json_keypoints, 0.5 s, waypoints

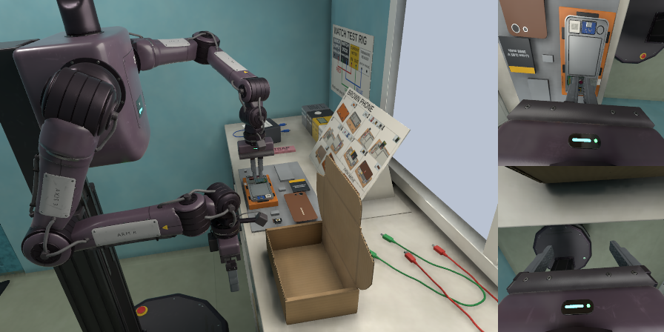R 292 -185 753, 0 0 -100, 0 -100 0, 110. L 430 148 823, 0 0 -100, -100 4 0, 9. Base. Camera 276 -855 1395, 11 88 -47, 98 -17 -8
{"right": {"points": [292.6, -185.0, 872.9, 292.3, -120.2, 752.8, 292.3, -250.2, 753.0]}, "left": {"points": [429.7, 148.0, 943.2, 415.1, 148.9, 823.3, 444.0, 147.6, 823.2]}, "base": [0.0, 0.0, 0.000]}

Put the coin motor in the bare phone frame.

{"right": {"points": [292.3, -185.2, 873.0, 292.0, -120.5, 752.9, 292.1, -250.5, 753.1]}, "left": {"points": [401.4, 62.7, 934.9, 387.0, 63.3, 815.0, 415.5, 62.0, 814.9]}, "base": [-0.1, 0.1, 0.000]}
